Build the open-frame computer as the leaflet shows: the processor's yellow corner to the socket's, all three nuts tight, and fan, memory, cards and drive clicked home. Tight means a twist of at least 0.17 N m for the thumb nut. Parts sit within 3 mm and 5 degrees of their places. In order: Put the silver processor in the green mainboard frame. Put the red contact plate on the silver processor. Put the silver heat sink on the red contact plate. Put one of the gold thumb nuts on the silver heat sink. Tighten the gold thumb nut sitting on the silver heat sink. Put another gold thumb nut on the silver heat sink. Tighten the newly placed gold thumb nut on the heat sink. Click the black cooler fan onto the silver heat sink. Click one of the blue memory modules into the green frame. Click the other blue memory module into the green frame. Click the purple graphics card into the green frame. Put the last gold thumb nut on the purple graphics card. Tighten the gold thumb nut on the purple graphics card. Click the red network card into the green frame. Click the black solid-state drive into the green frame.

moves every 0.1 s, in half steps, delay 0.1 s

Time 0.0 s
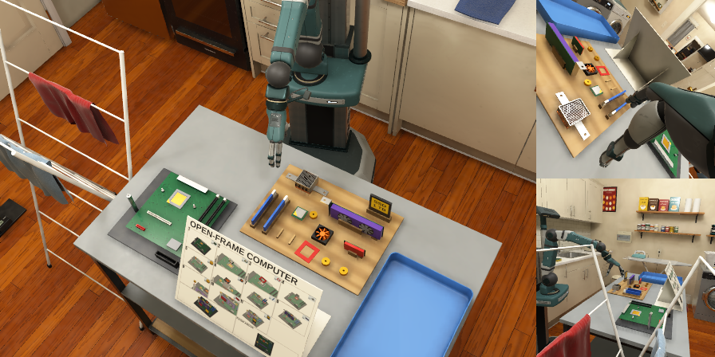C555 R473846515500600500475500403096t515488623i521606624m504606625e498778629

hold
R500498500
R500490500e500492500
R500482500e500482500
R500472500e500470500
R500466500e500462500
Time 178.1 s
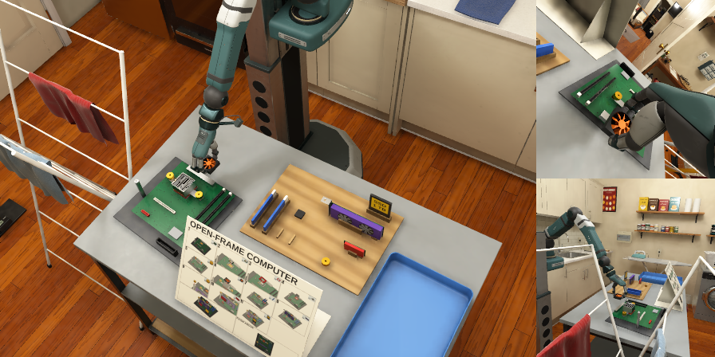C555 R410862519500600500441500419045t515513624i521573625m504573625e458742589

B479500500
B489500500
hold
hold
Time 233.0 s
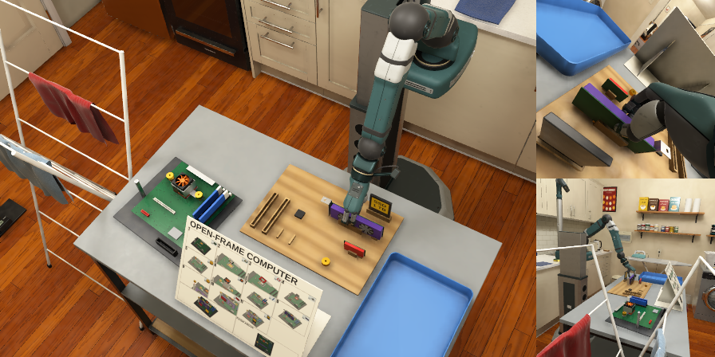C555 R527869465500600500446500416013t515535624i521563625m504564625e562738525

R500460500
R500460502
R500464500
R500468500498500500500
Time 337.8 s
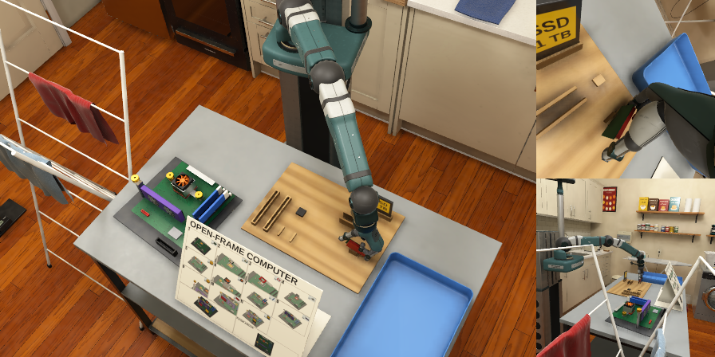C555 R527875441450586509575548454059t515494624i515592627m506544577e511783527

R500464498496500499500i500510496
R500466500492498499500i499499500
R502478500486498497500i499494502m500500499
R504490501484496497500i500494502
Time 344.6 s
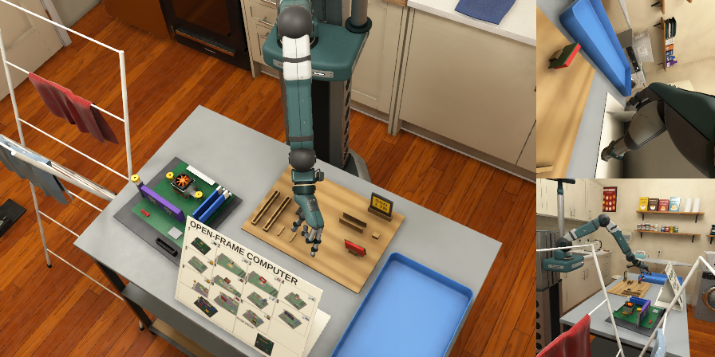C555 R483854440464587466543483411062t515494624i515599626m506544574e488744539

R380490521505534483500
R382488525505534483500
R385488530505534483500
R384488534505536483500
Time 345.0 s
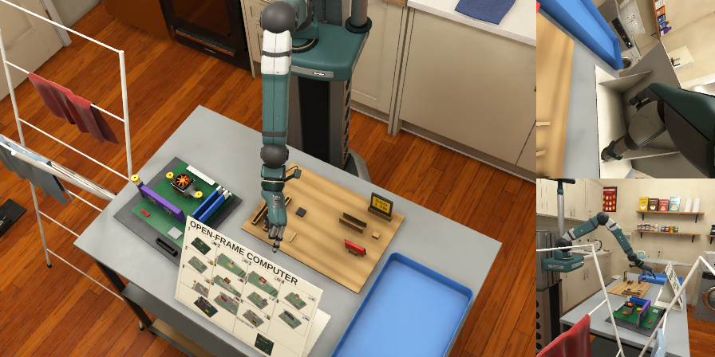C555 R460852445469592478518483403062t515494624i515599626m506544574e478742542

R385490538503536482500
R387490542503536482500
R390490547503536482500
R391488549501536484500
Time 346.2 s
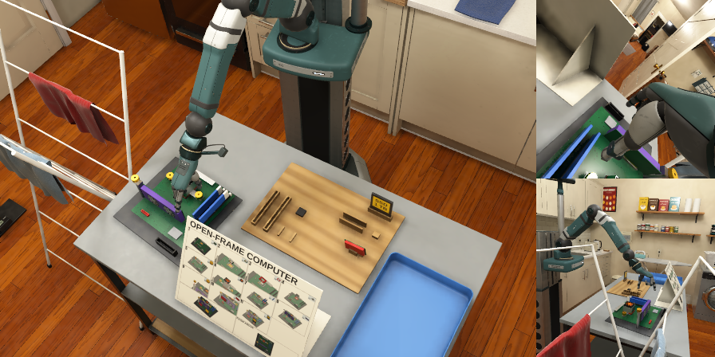C555 R399846479496600493440492420062t515494624i515599626m506544574e454735559

R419490579497536485500
R425492576497536485500
R437492566498530489500
R454494553497522491500
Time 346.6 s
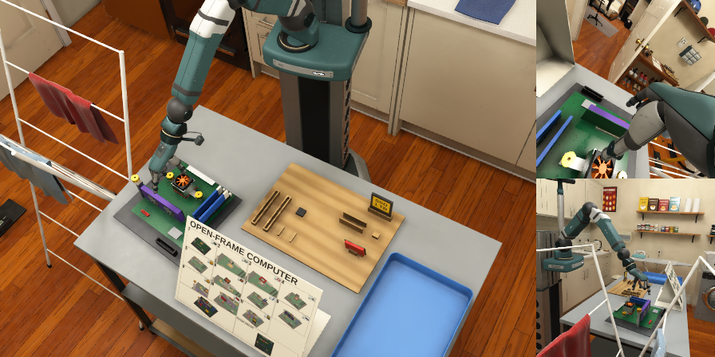C555 R384844495505599491421498439062t515494624i515599626m506544574e448733565

R474496532499512496500
hold
hold
R498500502
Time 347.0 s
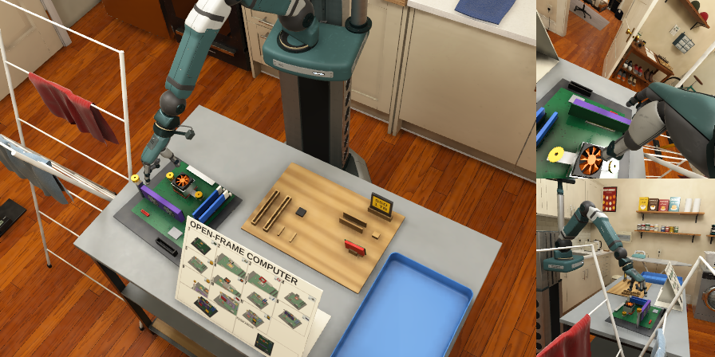C555 R382844497506599490419499442062t515494624i515599626m506544574e447733567

hold
hold
Rm500500501
Rt500499500i501502500m499501512
Rt500497499i504504499m499510531
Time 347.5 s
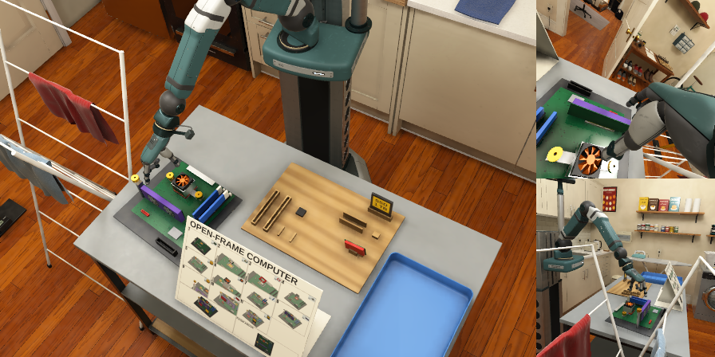C555 R382844497506599490419499442062t515494624i515599625m506543575e447733567

Rt500495499i505505499m498539546
Rt500495499i503504499m499559536
Ri502504499m499544517
Ri501502499m500525501
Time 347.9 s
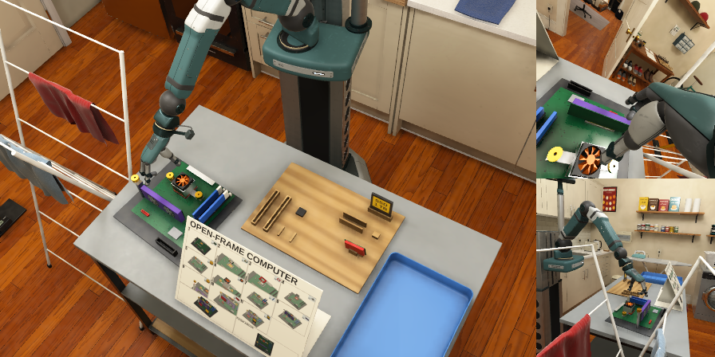C555 R382844497506599490419499442094t515488623i520605625m504590626e447733567

Rm500511499
hold
B500500502
B499500507
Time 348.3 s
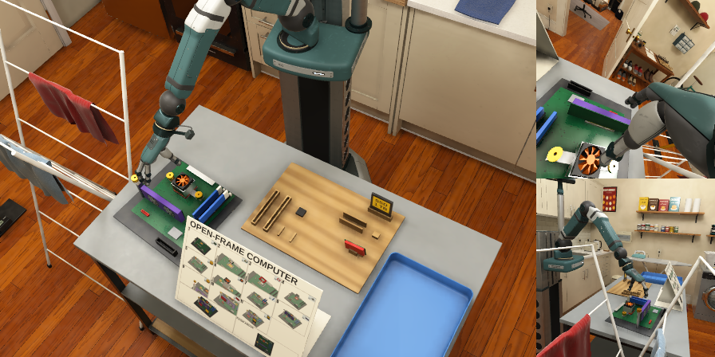C555 R382844497506599490419499442096t515488623i521602626m504606625e447733567

B497500515
B496500524
R502500500 B495500532
R502500498 B494500539
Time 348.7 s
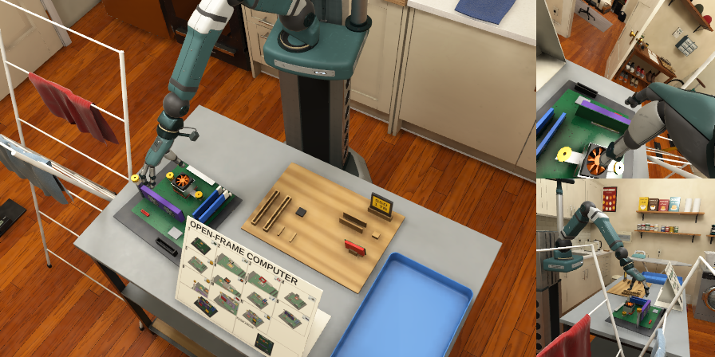C555 R389844493506599491422499438096t515488623i521601626m504606625e451733566

B492500546
B491500553
B490499560
B490499566
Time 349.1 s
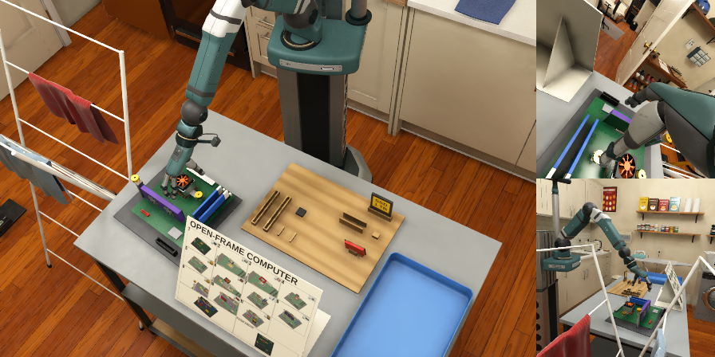C555 R408844483507599491431499428096t515488623i521601626m504606625e461733563

R503500499 B489499571
B488499575
B487499579
B486499583
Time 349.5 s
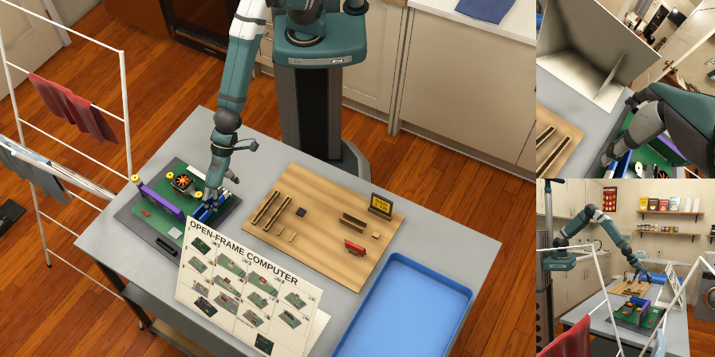C555 R445844471509599493449499414096t515488623i521601626m504606625e476733561

B486499586
B485499588
B485499589
B485499589
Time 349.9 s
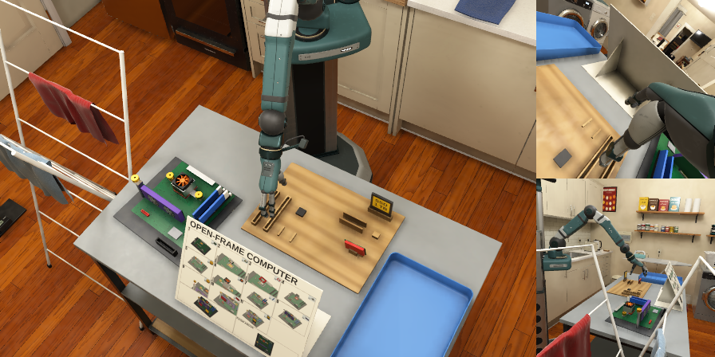C555 R480844469510599496469499405096t515488623i521601626m504606625e493733564

B486499589
R502500499 B486499587
B486499586
B487499583
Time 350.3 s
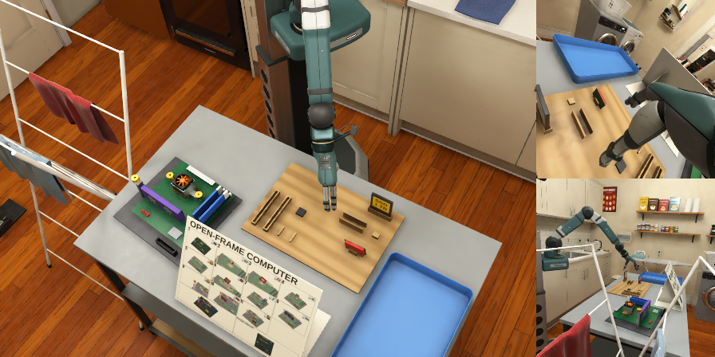C555 R521844475511599498494499400096t515488623i521601626m504606625e510733571

B487499579
R500500500 B488499575
B488499570
B489499564
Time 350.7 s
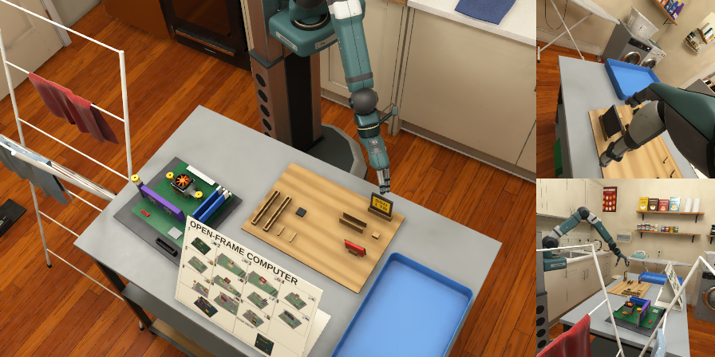C555 R558844491511599501519499402096t515488623i521601626m504606625e522733580

R500500500 B490499558
B492499552
R500500498 B493499545
B494499537
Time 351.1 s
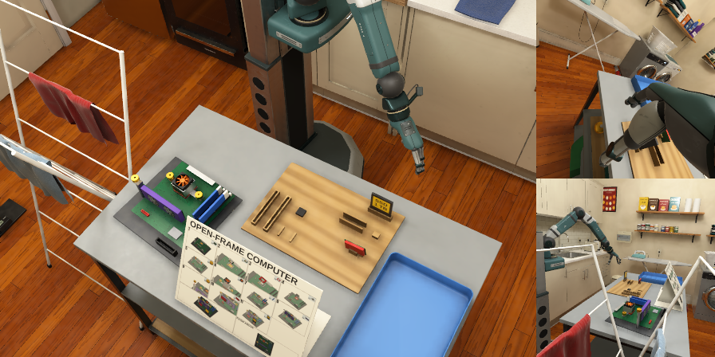C555 R577844504511599503532499405096t515488623i521601626m504606625e529733588

R498500498 B495499530
B496499522
B498499514
R498500500
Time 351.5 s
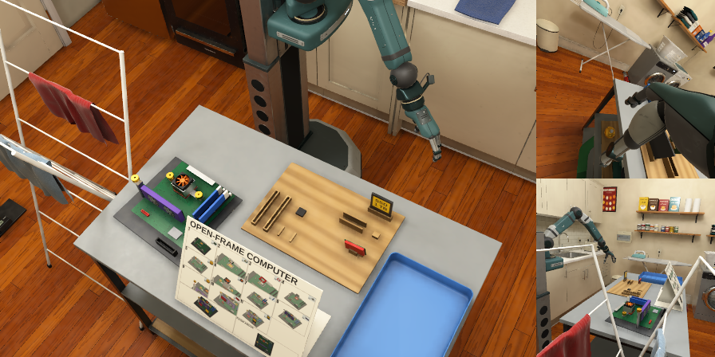C555 R586844513511599503539499408096t515488623i521601626m504606625e532733591

B505499501
B513499500
R502502498 B524500501
B534500503
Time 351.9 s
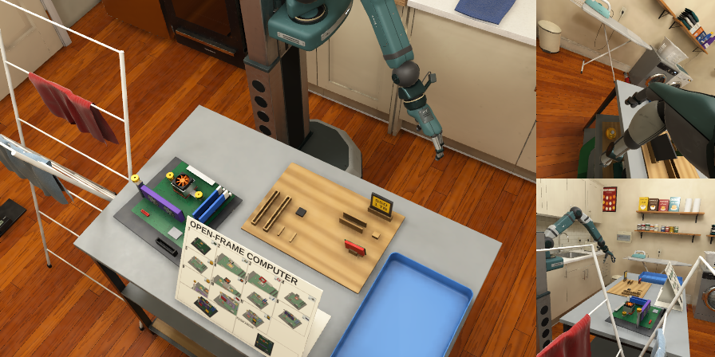C555 R588844511511599503539499408096t515488623i521601626m504606625e535733589

R504502498 B543500504
B551500503
B558500503
B564500503
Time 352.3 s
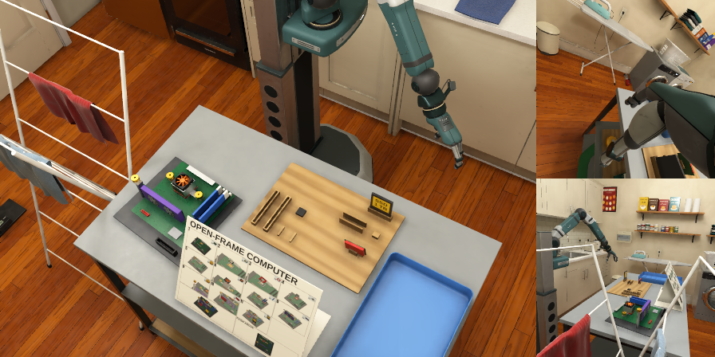C555 R606844499511599503539499408096t515488623i521601626m504606625e552733578

B568500502
B571500502
B573500502
B574501502
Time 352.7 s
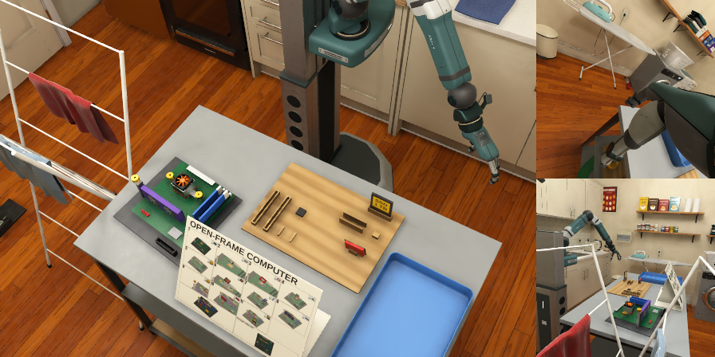C555 R630844483511599503540499408096t515488623i521601626m504606625e576733562

B572501502
B569501501
B565500499
B560500499
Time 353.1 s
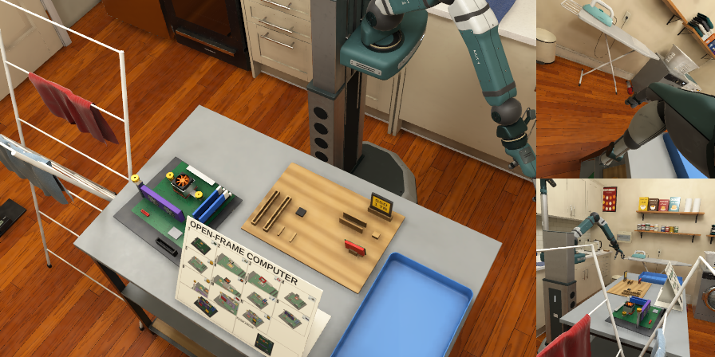C555 R655844467511599504540499408096t515488623i521601626m504606625e600733546

B553500500
B544500501
B535500500
B526500500
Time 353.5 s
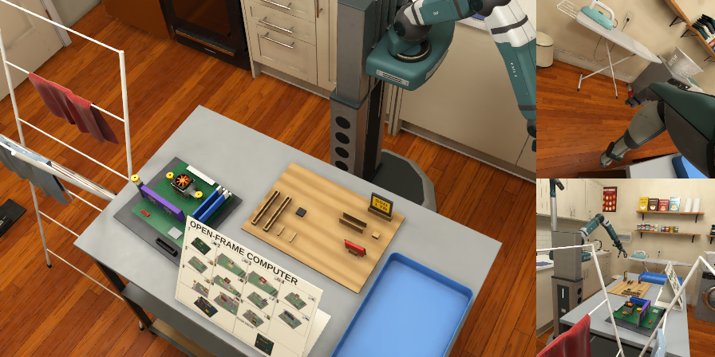C555 R670844458510599504540499408096t515488623i521601626m504606625e616733535

B517500500
hold
hold
hold
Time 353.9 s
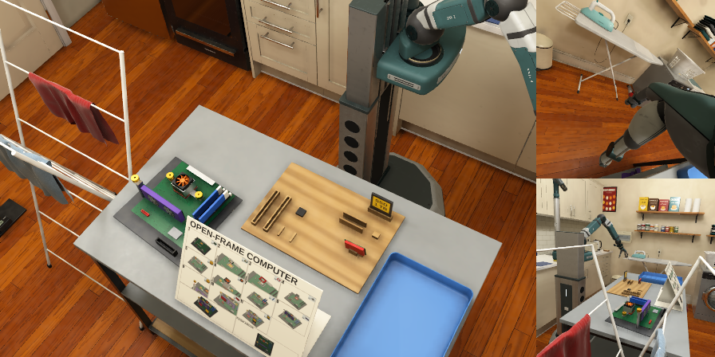C555 R675844455510599504540499408096t515488623i521601626m504606625e620733533

hold
hold
hold
hold
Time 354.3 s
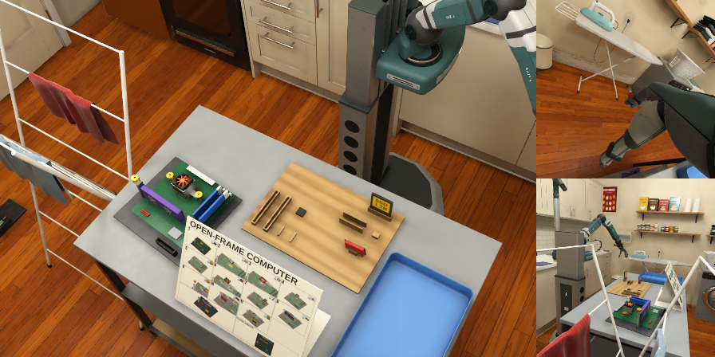C555 R674844455511599504540499408096t515488623i521601626m504606625e619733533

R471504483500506500500t500506501i500496500m500492500
R441510464500512500500t500511501i500491500m500487500
R414512453500518500500t500515501m500487500
R402512449500520500500t500513500i501495498m500487500
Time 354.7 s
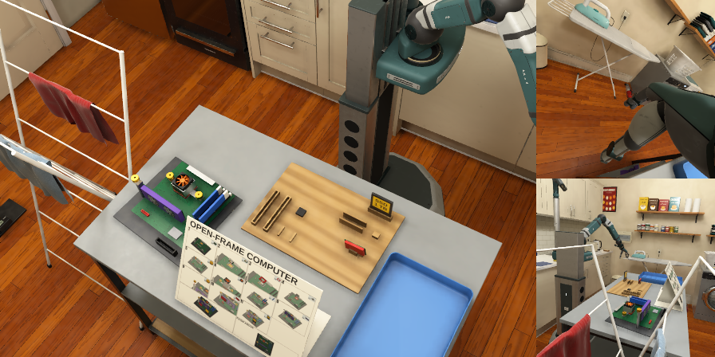C555 R667845450511599503535499406083t515496624i520593627m504596625e616734530

R396514449500522500500t500512500i501493499m500488500
R392514451500522500500t500513500i500490500m500488500
R391514455500522500500t500512500i500488500m500488500
R389516461500520500500t500511500i500488500m500488500
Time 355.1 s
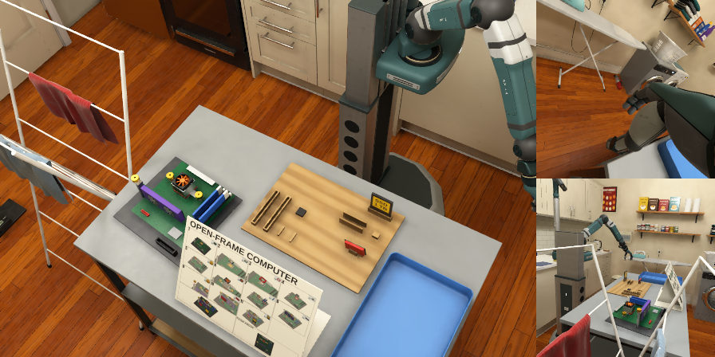C555 R643848439512599501518499402051t515514624i521582626m504579625e608735525

R387516466500520500500t500509500i500489500m500495500
R385514468498520500500t500502500i500495500m500495500
R381514472498522500500t500502500i500496500
R379514478500522500500t500502499i500497499m500499500
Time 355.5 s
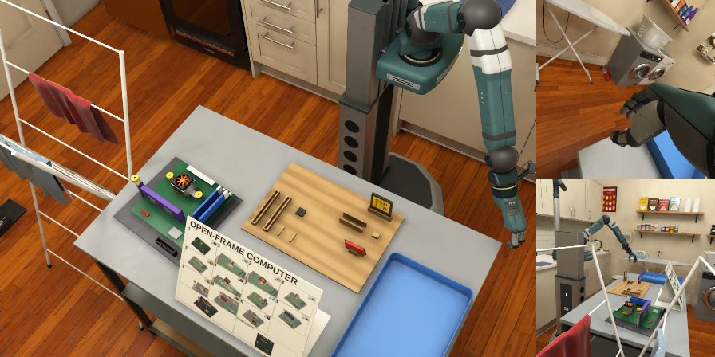C555 R624851433512599499505499400036t515521625i521572626m504572625e599736522

R381514484500522500500t501513497i500490498m500496499
R381514486500520500500t500504500i500497500m500499500
R382516492500520500500t500509498i500494499m500496499
R380516496500522500500t499494502i500505501m500501501
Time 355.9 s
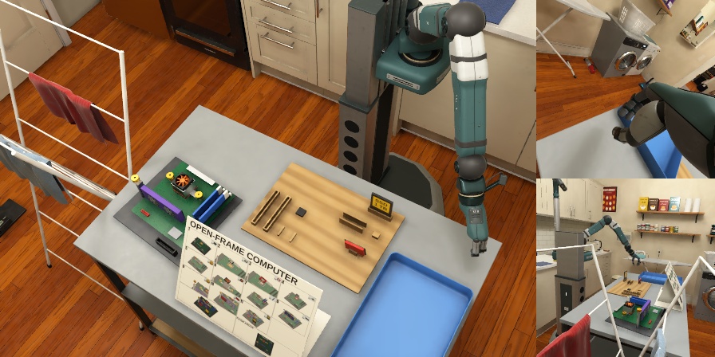C555 R600854430512599498490499401024t516528623i521566625m504569625e589738519

R380514502500522500500t499494501
R380514504500520500500
R382514510500520502500m500501500
R382516514500522500500
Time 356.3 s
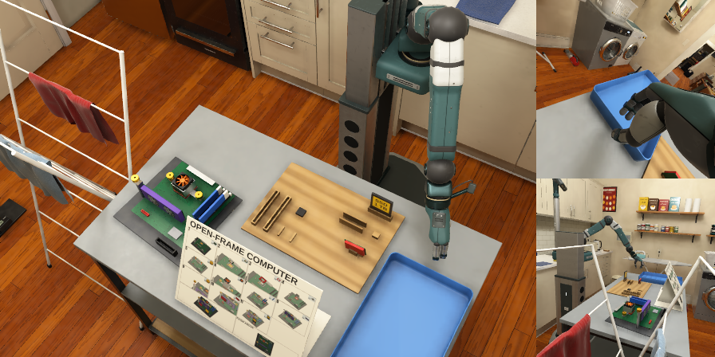C555 R577857430511599496475499403031t515524624i521570625m504570626e579740518

R382514518500522500500
R383514522500522500500
R385514528500520502500
R385516532500520502500
